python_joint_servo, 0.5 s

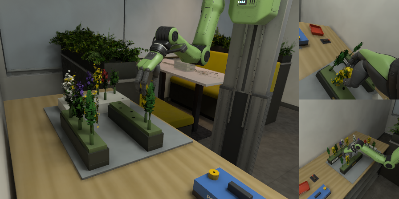R joints 16 -1 99 -74 -5, 576 -146 206, 7 -3 -100, 99 8 7, 39, tips 14 20 124, 24 74 125, 6 74 124, -10 41 58. Torso joints 927. Base. Camera 1159 344 439, -73 -60 -33, -65 76 6
arm.servo_j([0.272, -0.022, 1.735, -1.290, -0.092])
arm.gripper.move(0.039)
arm.move_thumb(0.014, 0.020, 0.124)
arm.move_index(0.024, 0.074, 0.125)
arm.move_middle(0.006, 0.074, 0.124)
arm.move_ring(-0.010, 0.041, 0.058)
torso.move(0.927)
base.move(0.000, 0.000, 0.000)

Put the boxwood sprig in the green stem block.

arm.servo_j([0.350, -0.020, 1.867, -1.499, -0.040])
arm.gripper.move(0.053)
arm.move_thumb(0.015, 0.013, 0.125)
arm.move_index(0.024, 0.081, 0.125)
arm.move_middle(0.006, 0.081, 0.126)
arm.move_ring(-0.010, 0.040, 0.066)
